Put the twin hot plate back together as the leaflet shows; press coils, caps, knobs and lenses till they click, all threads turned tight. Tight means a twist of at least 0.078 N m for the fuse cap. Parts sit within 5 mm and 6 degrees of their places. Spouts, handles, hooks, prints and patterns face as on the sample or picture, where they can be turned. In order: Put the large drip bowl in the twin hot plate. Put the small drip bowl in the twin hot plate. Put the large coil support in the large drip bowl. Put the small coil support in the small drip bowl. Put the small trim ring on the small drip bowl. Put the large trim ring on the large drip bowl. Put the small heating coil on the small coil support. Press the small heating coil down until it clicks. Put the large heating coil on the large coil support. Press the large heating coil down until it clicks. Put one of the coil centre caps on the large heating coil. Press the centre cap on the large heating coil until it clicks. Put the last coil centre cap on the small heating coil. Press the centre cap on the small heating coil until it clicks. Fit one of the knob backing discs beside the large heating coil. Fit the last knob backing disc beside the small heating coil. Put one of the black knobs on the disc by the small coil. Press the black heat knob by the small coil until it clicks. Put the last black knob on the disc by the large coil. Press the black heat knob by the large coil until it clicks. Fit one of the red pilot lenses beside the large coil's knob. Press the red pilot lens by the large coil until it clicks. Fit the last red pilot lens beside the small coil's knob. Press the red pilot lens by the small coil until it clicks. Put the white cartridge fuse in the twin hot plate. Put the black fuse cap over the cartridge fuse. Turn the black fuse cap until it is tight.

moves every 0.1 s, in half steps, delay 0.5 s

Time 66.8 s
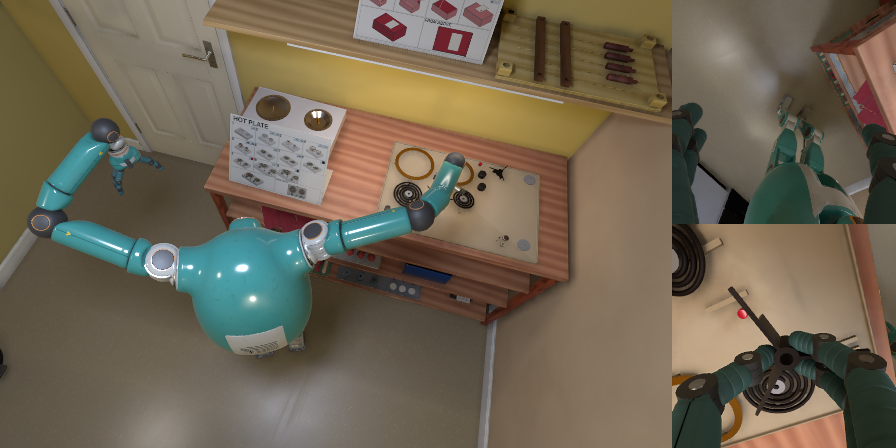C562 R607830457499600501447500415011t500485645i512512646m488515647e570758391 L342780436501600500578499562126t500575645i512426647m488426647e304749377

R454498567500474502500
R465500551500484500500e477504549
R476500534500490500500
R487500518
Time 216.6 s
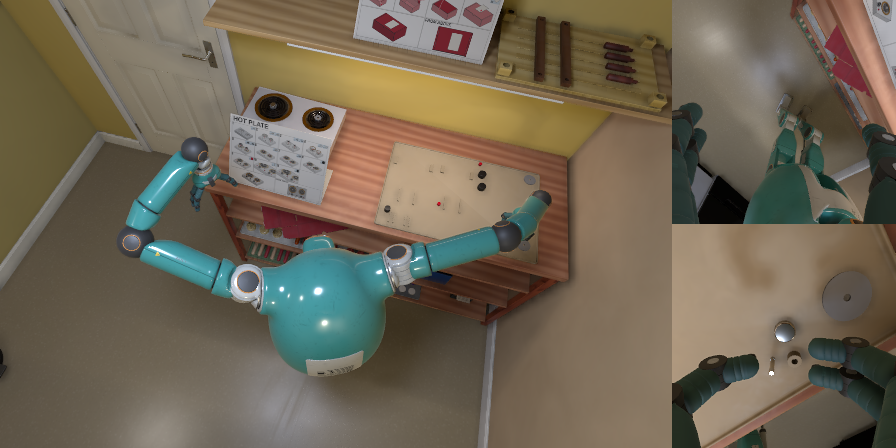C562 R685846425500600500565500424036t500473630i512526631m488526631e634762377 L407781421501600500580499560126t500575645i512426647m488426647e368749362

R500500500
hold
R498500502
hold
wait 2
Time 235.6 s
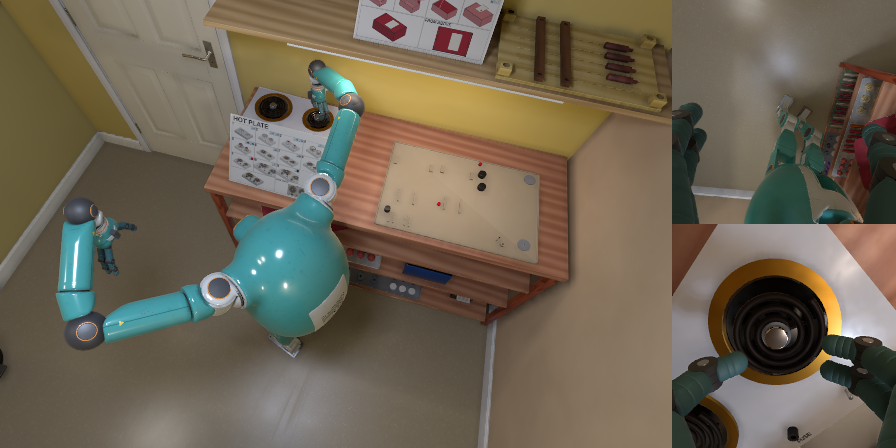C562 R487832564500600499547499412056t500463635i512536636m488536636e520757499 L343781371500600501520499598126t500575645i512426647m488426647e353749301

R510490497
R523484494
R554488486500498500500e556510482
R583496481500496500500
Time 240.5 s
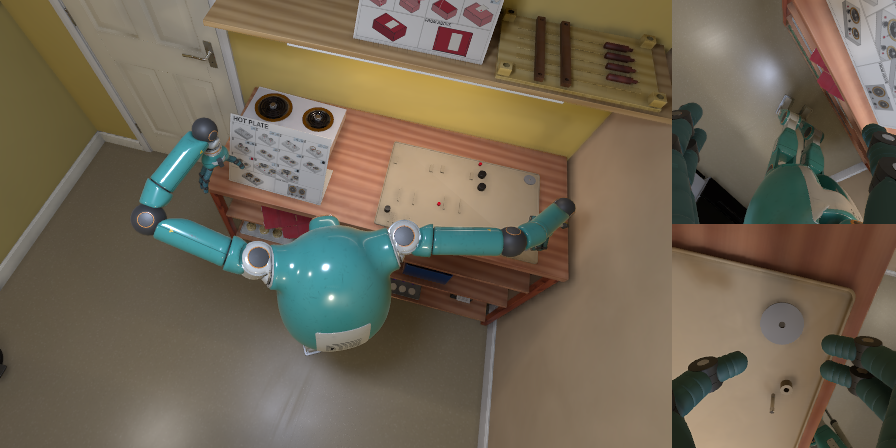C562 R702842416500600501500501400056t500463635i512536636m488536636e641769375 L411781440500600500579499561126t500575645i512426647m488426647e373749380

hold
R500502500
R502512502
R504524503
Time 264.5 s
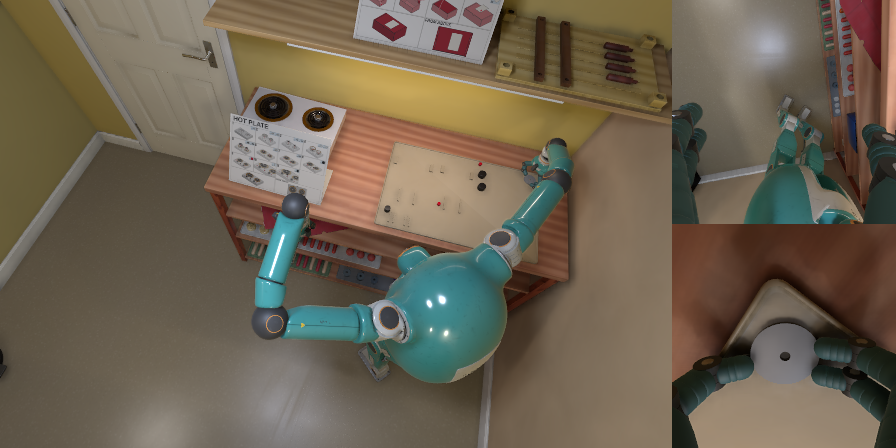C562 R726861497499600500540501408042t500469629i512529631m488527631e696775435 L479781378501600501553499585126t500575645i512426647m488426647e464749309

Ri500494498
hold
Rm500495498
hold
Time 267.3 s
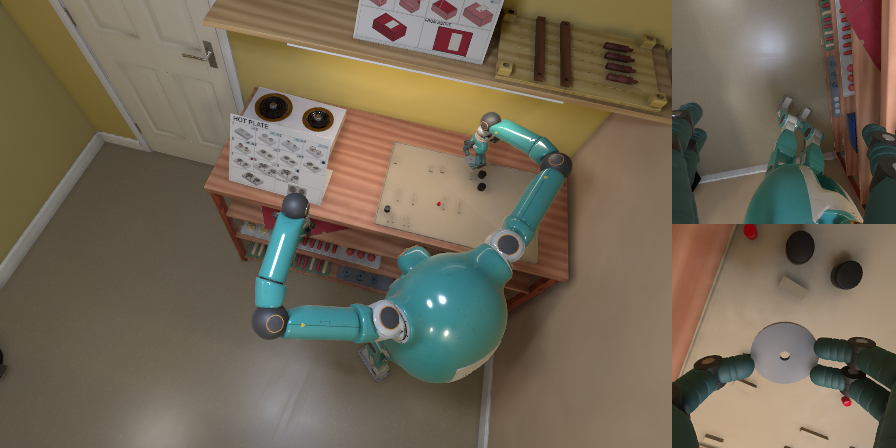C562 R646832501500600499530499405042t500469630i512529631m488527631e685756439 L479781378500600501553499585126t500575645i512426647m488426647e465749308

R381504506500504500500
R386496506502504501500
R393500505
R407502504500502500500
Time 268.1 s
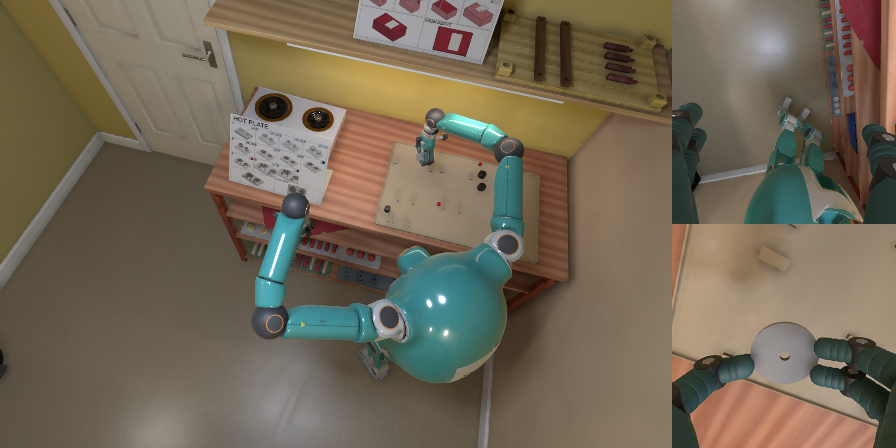C562 R595832502499600498523498403042t500469630i512529631m488527631e648757453 L479781378500600501553499585126t500575645i512426647m488426647e464749309

hold
hold
R500500500
hold
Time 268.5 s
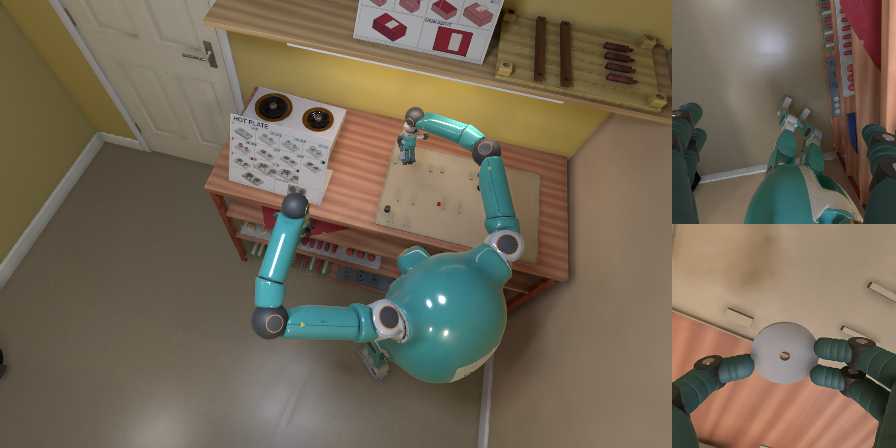C562 R578832503499600498522498402042t500469630i512529631m488527631e632760454 L479781378500600501553499585126t500575645i512426647m488426647e464749309

Rt500508496i500495499m500495499 B503502500
B507506500
B511511500
B516516500
B521520501
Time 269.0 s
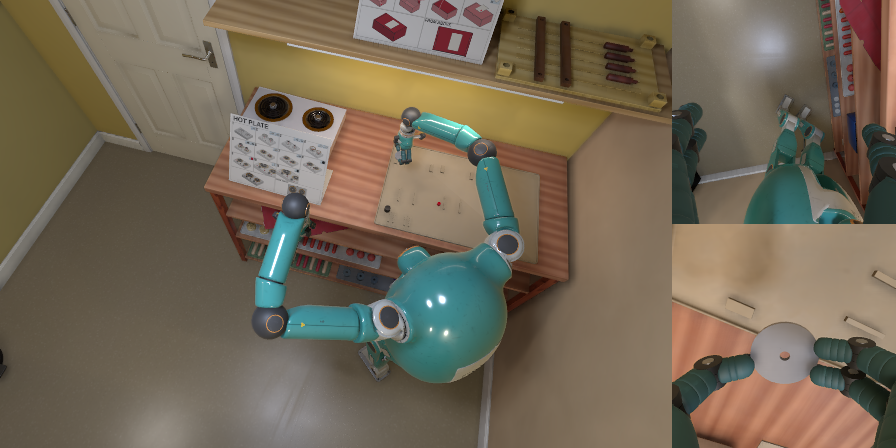C562 R575832503499600498522498402042t500469630i512529631m488527631e630761454 L479781378500600501553499585126t500575645i512426647m488426647e464749309

B525523501
B528526501
B532529500
B535532500
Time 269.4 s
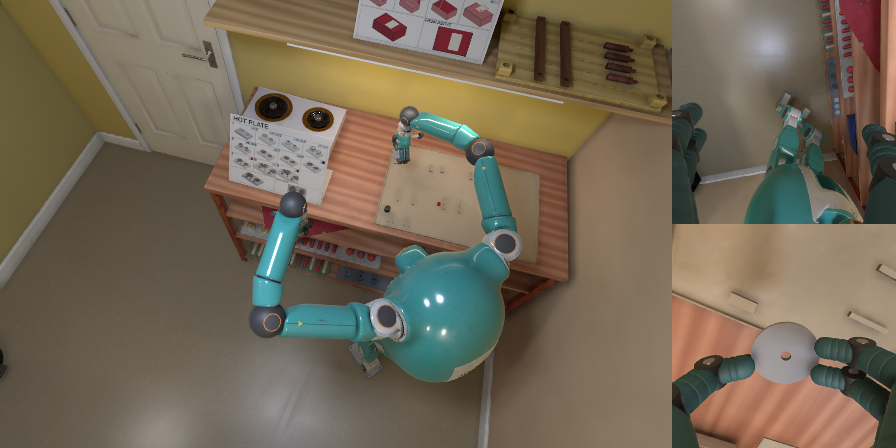C562 R572832504499600498522498402042t500470629i512530631m488528631e627761455 L476781379500600501553499585126t500575645i512426647m488426647e461749310

B537534501
B538536501
B539537501
B540538501
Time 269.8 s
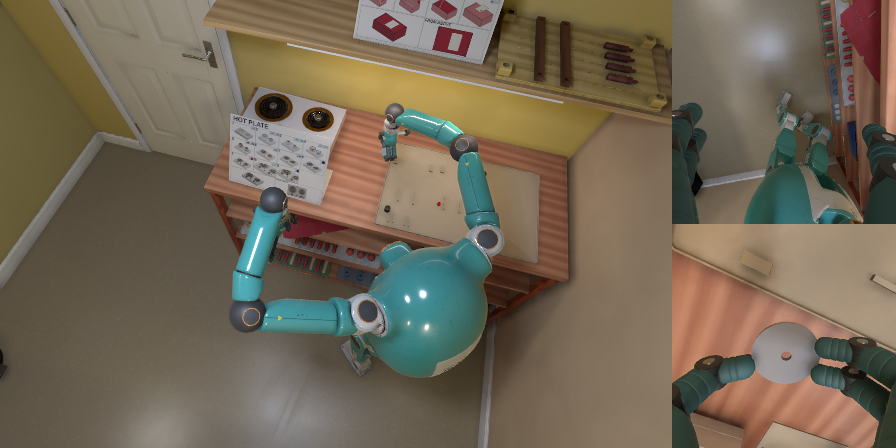C562 R558832508499600498522498403042t500470629i512530632m488528631e613761459 L462781383500600501553499585126t500575645i512426647m488426647e447749313

B541538501
B541537500
B539536500
B537535501
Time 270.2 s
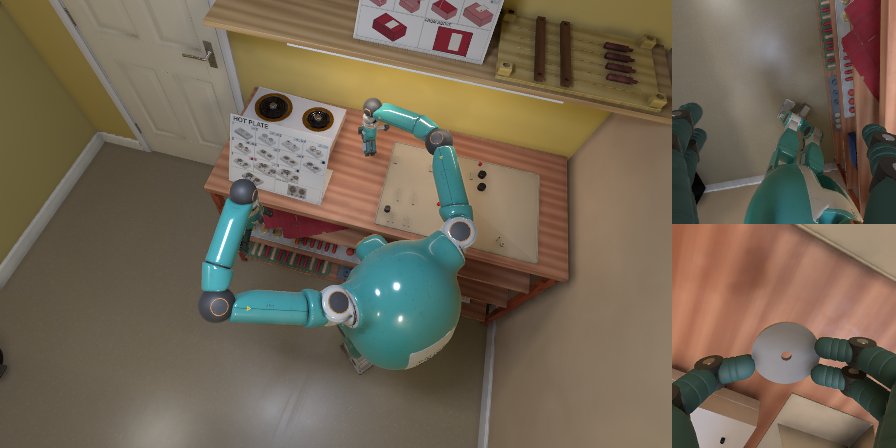C562 R537832514499600498523498403042t500470629i512530632m488528631e592761466 L441781389500600501552499585126t500575645i512426647m488426647e427749319

R503498499500502500500 B535533501
B533531501
B530528501
B526524500
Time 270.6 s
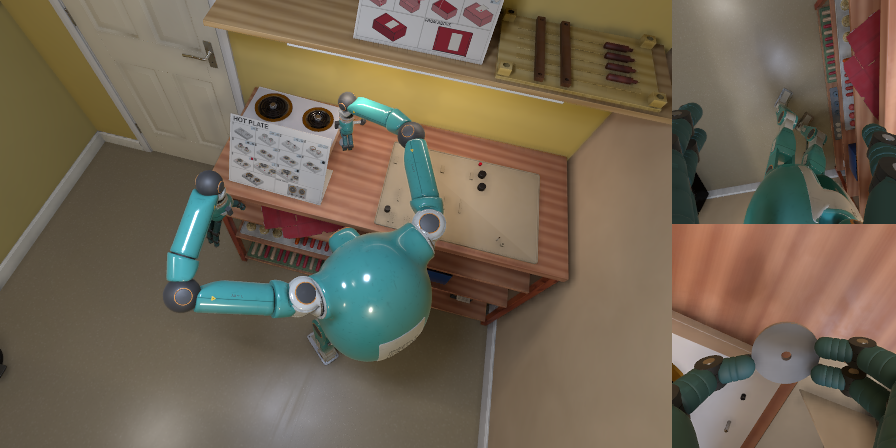C562 R513832521499600498523498403042t500470629i512530632m488528631e569761472 L418781395501600501552499585126t500575645i512426647m488426647e404749326

B523521500
B519517500
B514513501
B509508500
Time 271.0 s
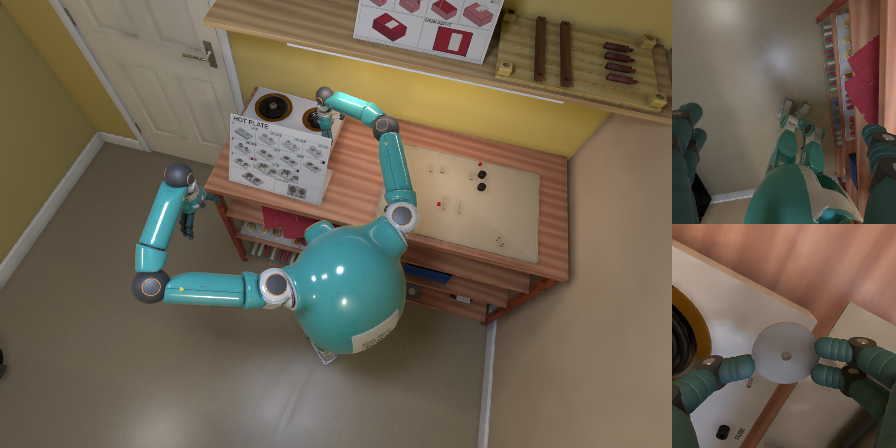C562 R492832527499600498522498403042t500470629i512530632m488528631e548761478 L397781401501600501552499585126t500575645i512426647m488426647e383749331

B504504500
hold
Rt500507498i500493498m500494497
hold
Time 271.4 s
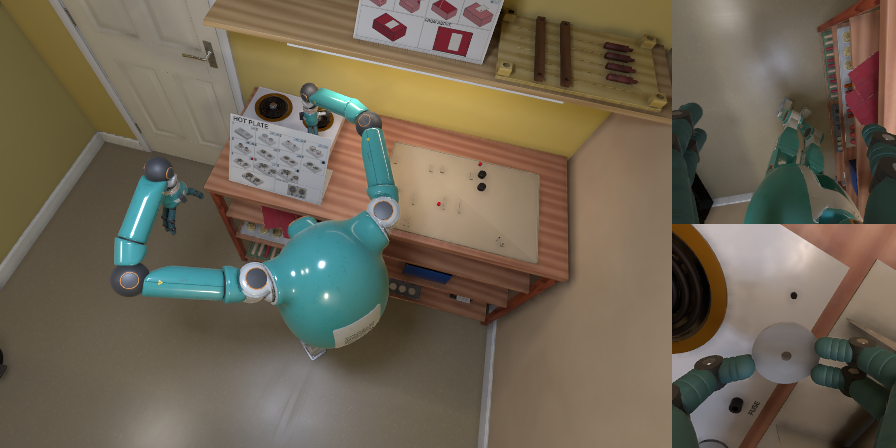C562 R479832531499600498522498403042t500470629i512530632m488528631e534761482 L384781405501600501552499585126t500575645i512426647m488426647e370749335

hold
R499514506
R498528511
R500538512
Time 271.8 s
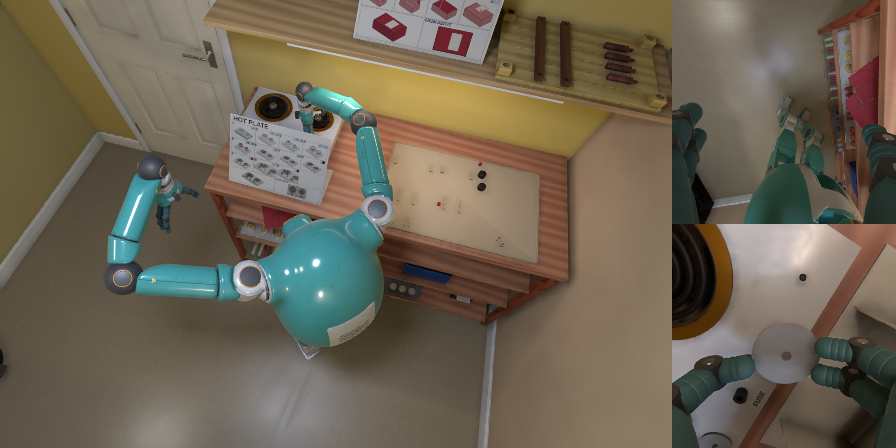C562 R476832532499600498522498403042t500470629i512530632m488528631e531761483 L381781406501600501552499585126t500575645i512426647m488426647e367749336

R499536509
R500528504
R499520502
hold
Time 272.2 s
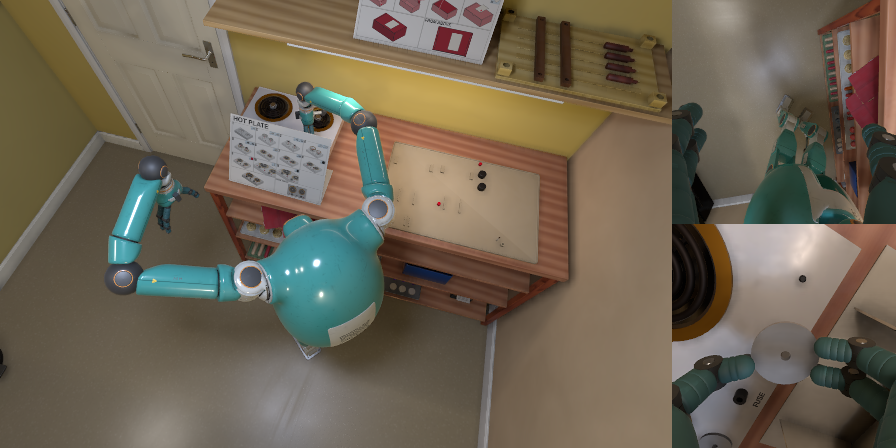C562 R476833532499600498522498403042t500470630i512530632m488527631e531762483 L381781405501600501552499585126t500575645i512426647m488426647e367749336

R500504500
hold
hold
R500502500
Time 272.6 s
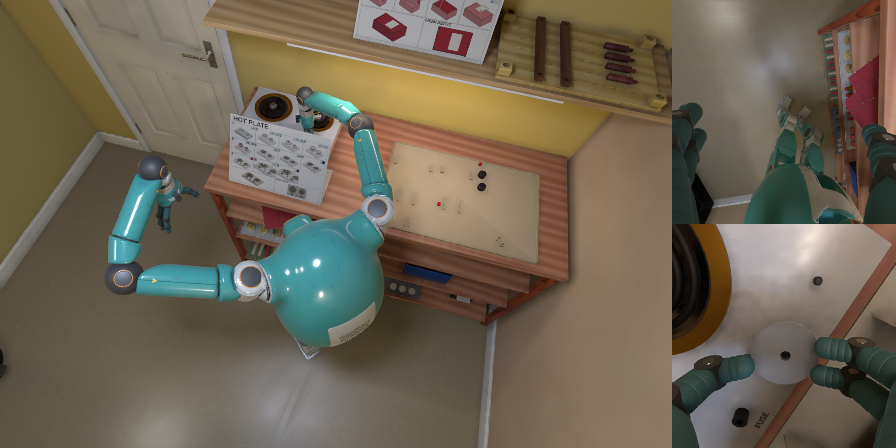C562 R475841534499600498522498403042t500470630i512530632m488527631e529767484 L381781406501600501552499585126t500575645i512426647m488426647e367749336

R502504501
R502506501
R502508501
R500510500
R498512499
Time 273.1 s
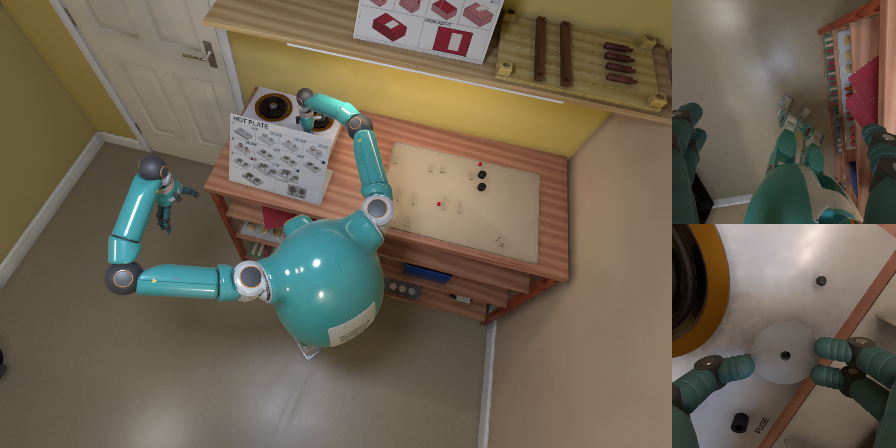C562 R475842534499600498522498403042t500470630i512530632m488527631e528768484 L381781405501600501552499585126t500575645i512426647m488426647e367749336

R498512499
R500512500
R500512500
R500512500
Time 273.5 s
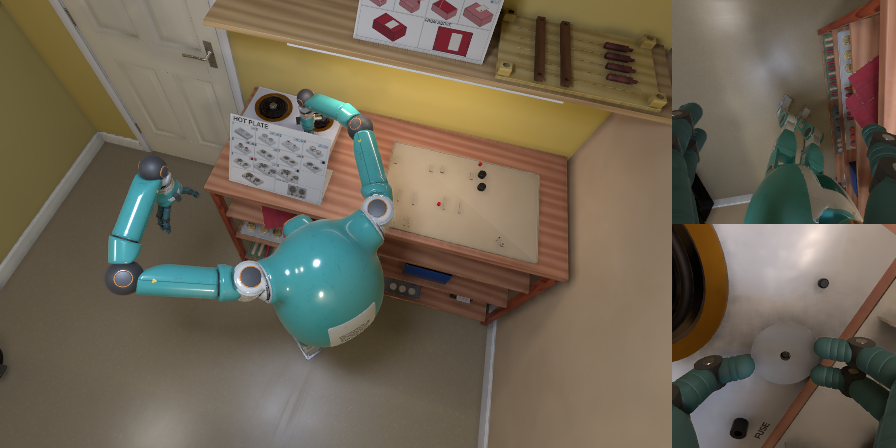C562 R476844534499600498522498402042t500470630i512530632m488527631e528768484 L381781405501600501552499585126t500575645i512426647m488426647e367749336

R500510500
R500500500t500507497i500494498m500495498
hold
R500500500m500495499
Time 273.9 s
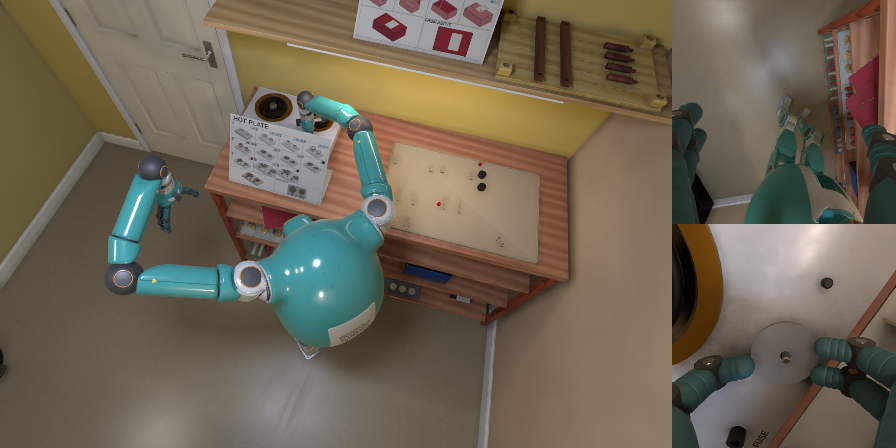C562 R476846534499600498522498402042t500470630i512530632m488527631e528770484 L381781405501600501552499585126t500575645i512426647m488426647e367749336

hold
hold
hold
R501500498t500505499i500495499m500496499
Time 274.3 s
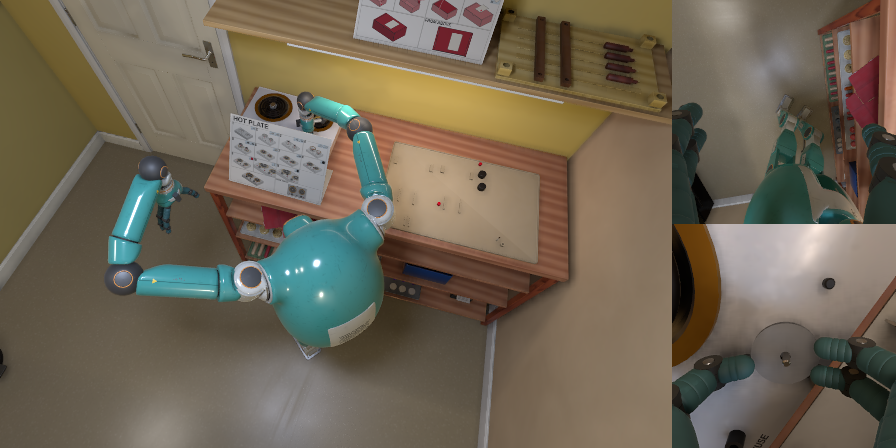C562 R476847534499600498522498402042t500470630i512530631m488527631e528770484 L381781405501600501552499585126t500575645i512426647m488426647e367749336

R501498498t500502500i500498500m500499500
Rt500499500i500501500m500501500
Rt500498500i500503500m500503500
Rt500496500i500504501m500504500
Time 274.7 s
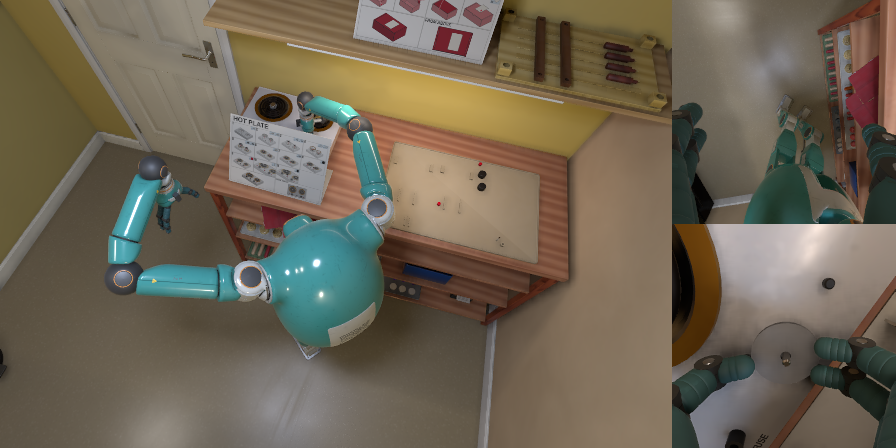C562 R476847534499600498522498402042t500470630i512530631m488527631e528770485 L381781405501600501552499585126t500575645i512426647m488426647e367749336

Ri500503500m500505500
Rt500498500i500501500
Rm500502500
R500496500t500501500
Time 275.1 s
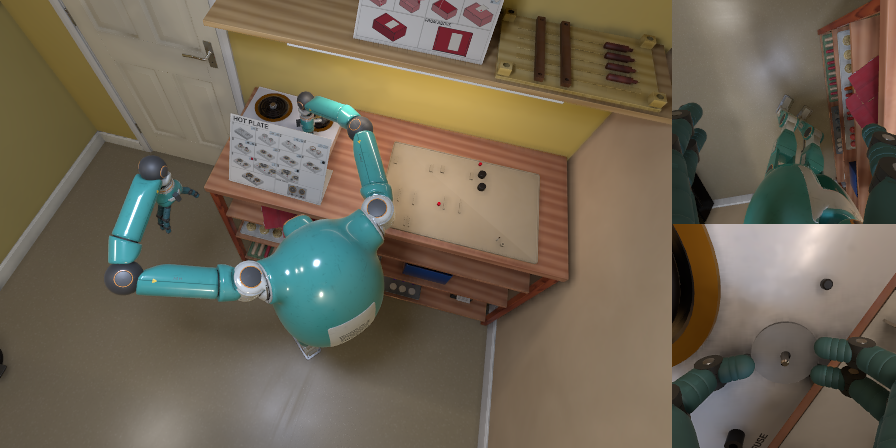C562 R476847534499600498522498403042t500469630i512530632m488528631e528770485 L381781405501600501552499585126t500575645i512426647m488426647e367749336

R500478500t500503500i500498500m500498500
R503456499t500501500i500499500m500499500
R518434497500502500500t500502500i500498500m500498500
R541426489500504500500t500504499i500496499m500496499
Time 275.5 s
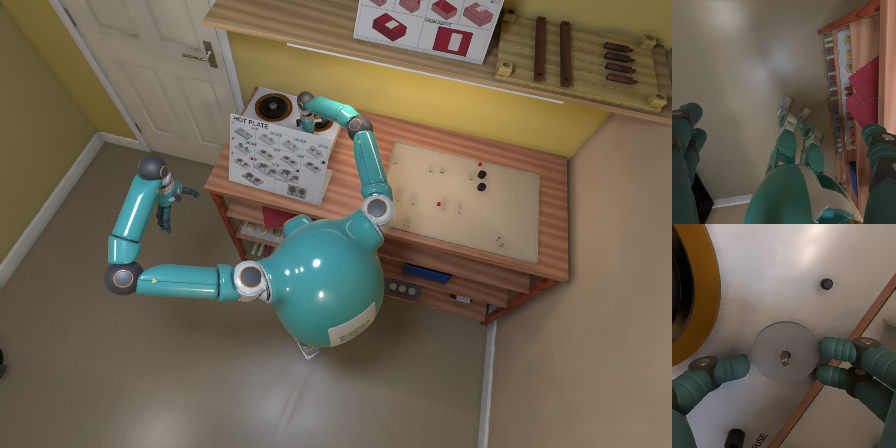C562 R476847534499600498522498403050t500466630i512533632m488532631e528770485 L381781405500600501552499585126t500575645i512426647m488426647e367749336

R577442480500506500500t500506498i500495498m500495498
R607468472498510499500t500499500i500500499m500501500
R620488469498514499500
R624496466500516500500
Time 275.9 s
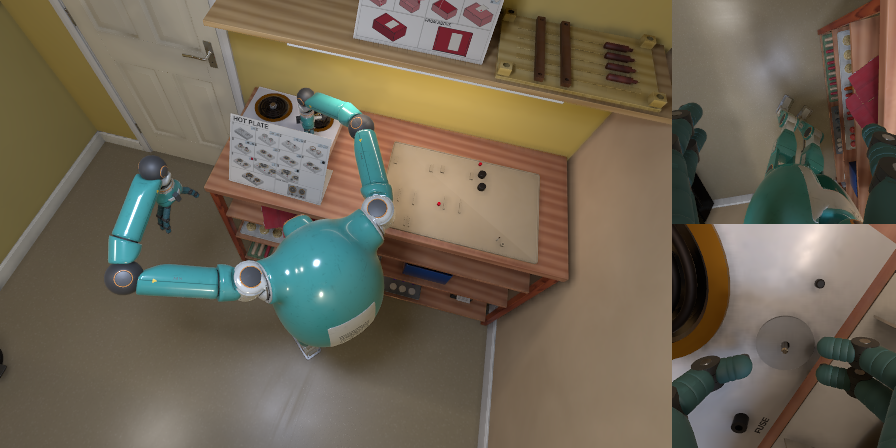C562 R476840534499600498522498402047t500468630i512532632m488532631e529767484 L381781405501600501552499585126t500575645i512426647m488426647e367749336

R624500466500516500500t500498500i500502500
R624500466498518499500
R624502466498518499500e601492450
R621500467500520500500
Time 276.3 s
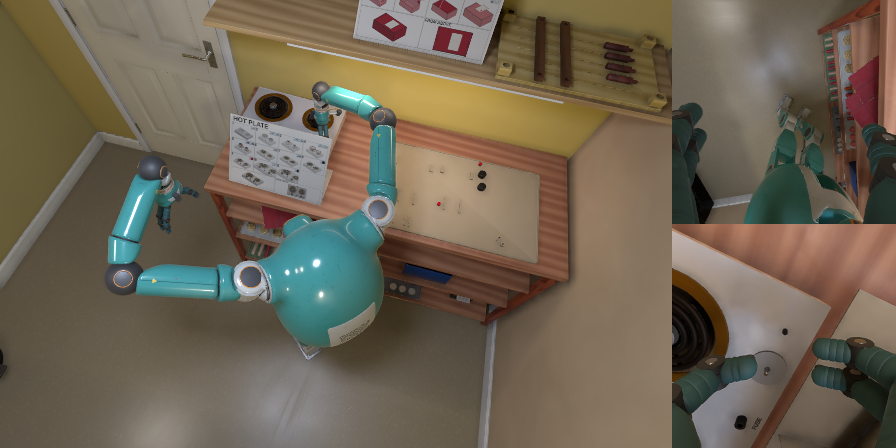C562 R494829530499600499516499401041t500471629i512529630m488529630e547757483 L381781405501600501552499585126t500575645i512426647m488426647e367749336

R621500467500520500500
R624502466498522499500
R624500466498522499500
R621500467498522499500
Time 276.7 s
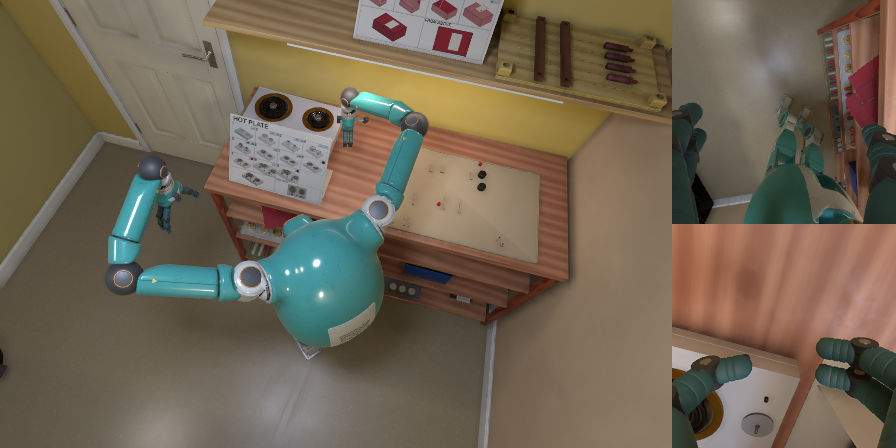C562 R522829523499600499503499400047t500468630i512531631m488531631e573753475 L381781405501600501552499586126t500575645i512426647m488426647e367749336

R621500467498522499500
R623500468499524497500
R624500466501524498500e553532426
R622500465500522500500
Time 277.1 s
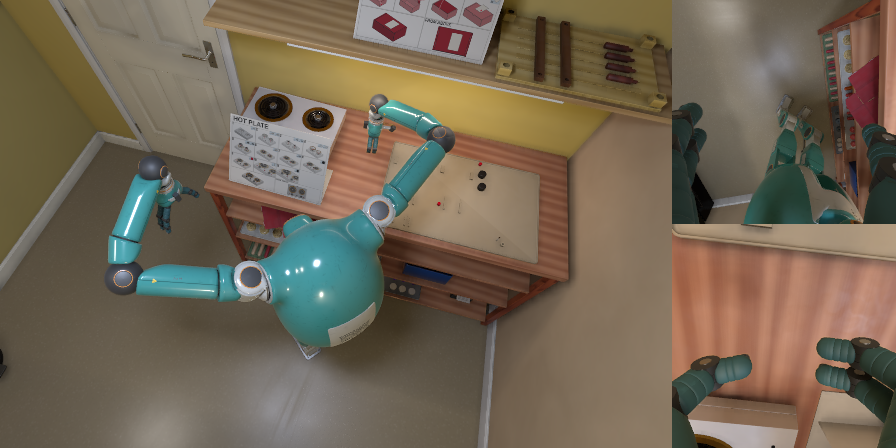C562 R549829516499600500487499401047t500468630i512531631m488531631e594754462 L381781405501600501552499585126t500575645i512426647m488426647e367749336

R621500467500522500500
R623500468499522497500
R623500468499522497500
R624500466498522499500e517516452
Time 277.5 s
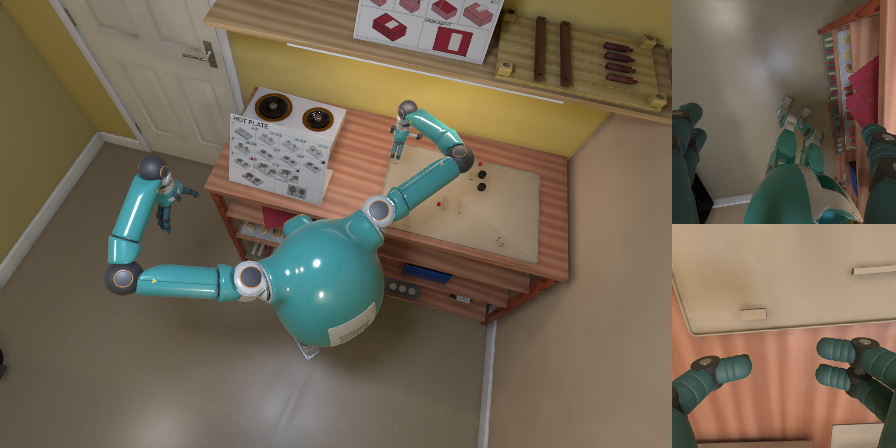C562 R575829509500600500470500405047t500468630i512531631m488531631e609759446 L381781405501600501552499585126t500575645i512426647m488426647e367749336

R624500466500520500500e513516459
R623500468501518498500e509510468
R623498468499518497500e505506480
R621500467499518497500e503504490
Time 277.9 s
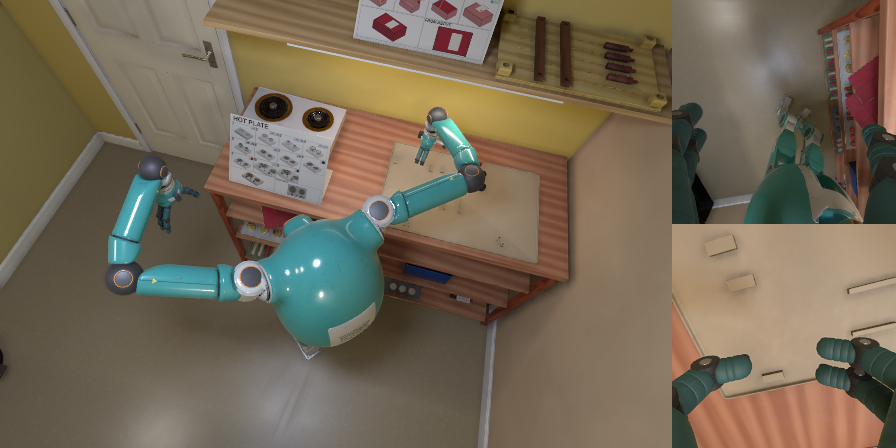C562 R602829502500600500455500411047t500468630i512531631m488531631e617765430 L381781405501600501552499586126t500575645i512426647m488426647e367749336

R621506467499516497500e500504504
R619512468501514498500e497504517
R607534472501512498500e494512529
R590554477501510498500
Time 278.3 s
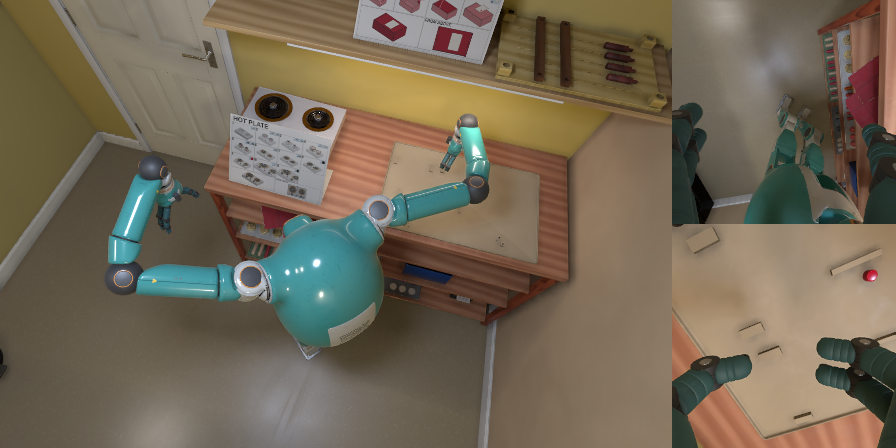C562 R630828496499600500442500419047t500468630i512531631m488531631e620768421 L381781405501600501552499586126t500575645i512426647m488426647e367749336

R563564484
R540564491499502497500e493538531
R518556497e498544520
R504544500e499542506
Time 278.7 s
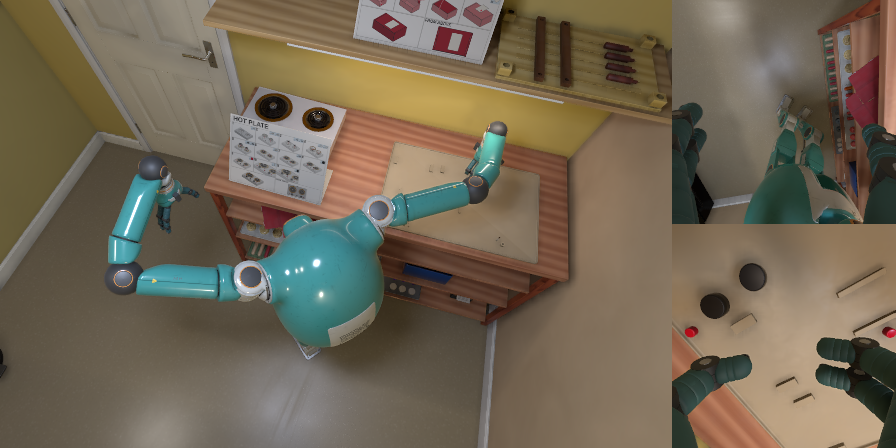C562 R656831489500600500433500426047t500468630i512531631m488531631e620769422 L381781406501600500552499585126t500575645i512426647m488426647e367749336

R500526500e500526500
hold
hold
hold
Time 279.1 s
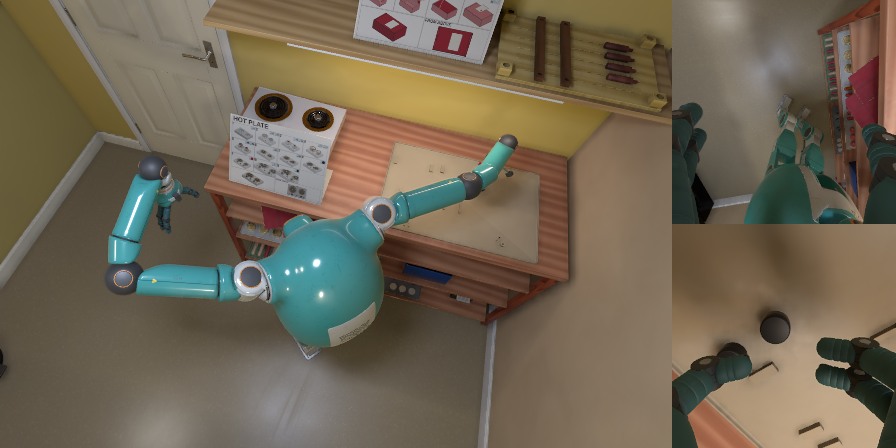C562 R668844486500600500430500429047t500468630i512531631m488531631e619775430 L381781405500600501552499585126t500575645i512426647m488426647e367749336

R503508502501506498500
R508520502502510497500
R508530502502510497500
R508534502504508498500
R503528502503506499500
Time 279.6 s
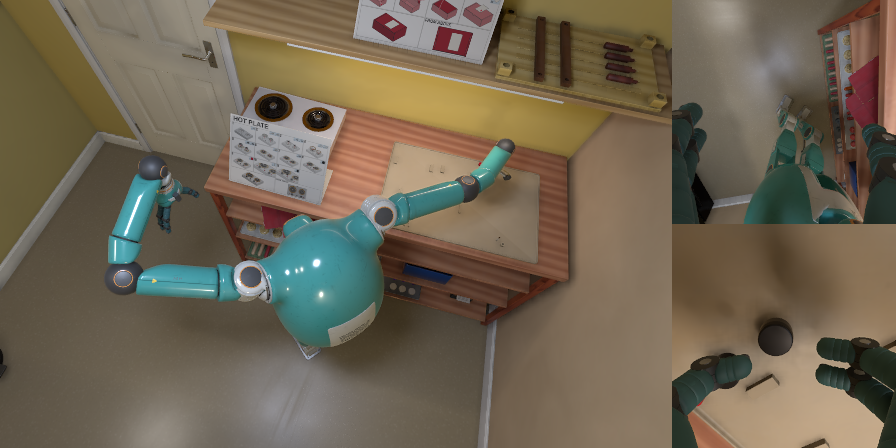C562 R668849486501600500430501429047t500468630i512531631m488531631e618781430 L381781405500600501552499585126t500575645i512426647m488426647e367749336

R502520501501504498500
R502512501
R500508500
hold
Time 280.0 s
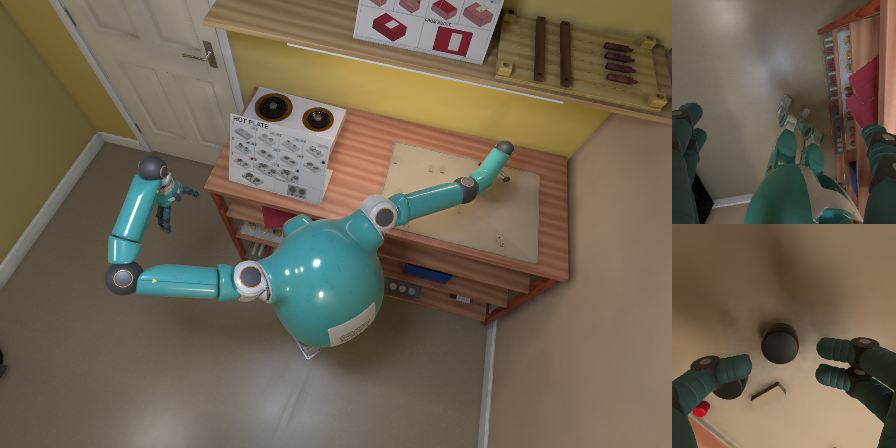C562 R670852486502600501426503433047t500468630i512531631m488531631e618784431 L381781405501600501552499585126t500575645i512426647m488426647e367749336

hold
hold
R503500499t500504500i500495500m500495500
R503502499
